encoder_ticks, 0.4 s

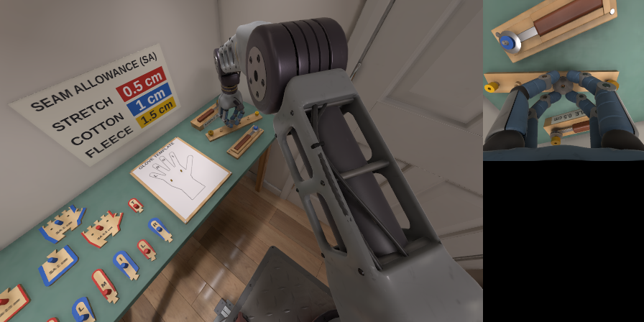R joints -56 63 55 0 63 -104, 709 616 62, 0 0 -100, -94 34 0, 10, tips 19 -13 146, 18 13 146, -18 10 145, -18 -12 145. Torso joints 392. Camera 276 234 573, 46 35 -82, 60 -80 0
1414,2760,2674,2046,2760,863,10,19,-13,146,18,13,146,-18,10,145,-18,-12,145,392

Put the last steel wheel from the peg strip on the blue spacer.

1479,2749,2697,2045,2748,798,0,18,-8,144,18,5,143,-18,4,143,-18,-6,143,392
